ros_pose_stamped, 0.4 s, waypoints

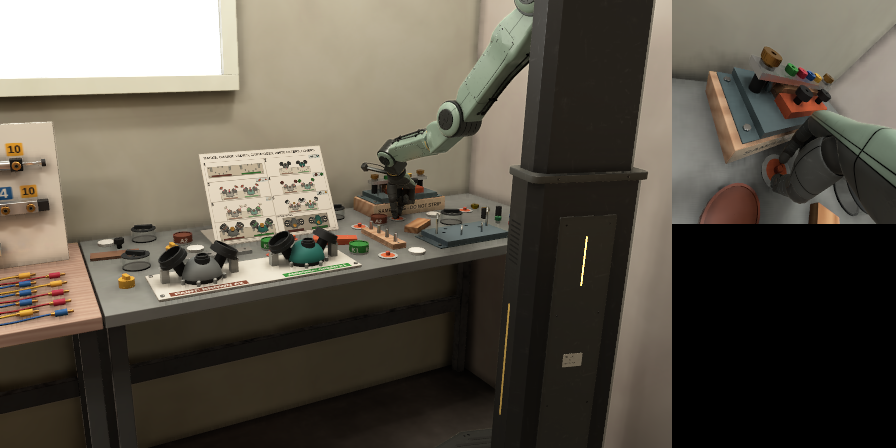R 726 148 19, 0 0 -100, 79 -61 0, 9, tips 19 36 149, 21 77 150, 8 53 89, -13 48 80. Base. Camera -1286 729 568, 95 -17 -27, -18 -98 0
pose: {position: {x: 0.7265, y: 0.1477, z: 0.0187}, orientation: {x: 0.897, y: 0.441, z: 0.000, w: 0.000}}
gripper: {position: 0.0090}
thumb: {thumb_x: 0.0194, thumb_y: 0.0364, thumb_z: 0.1486}
index: {index_x: 0.0209, index_y: 0.0766, index_z: 0.1499}
middle: {middle_x: 0.0080, middle_y: 0.0525, middle_z: 0.0895}
ring: {ring_x: -0.0135, ring_y: 0.0484, ring_z: 0.0801}
base: {forward: 0.0000, left: 0.0000, turn_left: 0.000}

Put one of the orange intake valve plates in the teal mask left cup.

pose: {position: {x: 0.7266, y: 0.1478, z: 0.0145}, orientation: {x: 0.897, y: 0.441, z: 0.001, w: 0.000}}
gripper: {position: 0.0000}
thumb: {thumb_x: 0.0195, thumb_y: 0.0434, thumb_z: 0.1485}
index: {index_x: 0.0210, index_y: 0.0699, index_z: 0.1499}
middle: {middle_x: 0.0080, middle_y: 0.0525, middle_z: 0.0889}
